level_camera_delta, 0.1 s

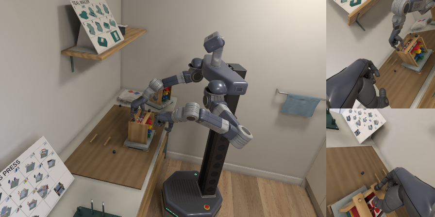R -95 784 1297, 0 100 -1, -95 0 -31, 17, tips 15 25 124, 15 69 125, 7 44 74, -10 40 66, -21 39 59. L 55 668 1012, -20 97 16, 76 26 -59, 19, tips 16 -23 107, 17 -71 107, 6 -43 74, -10 -40 66, -21 -39 60. Base. Camera 1024, 5 48 88, 100 -9 0

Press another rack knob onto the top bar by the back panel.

R500510502500500500500t500500500i499500500m500500500r500500499l500500500 L500500500500500500501t500500500i500499501m500500500r500500500l500500500 B500500500
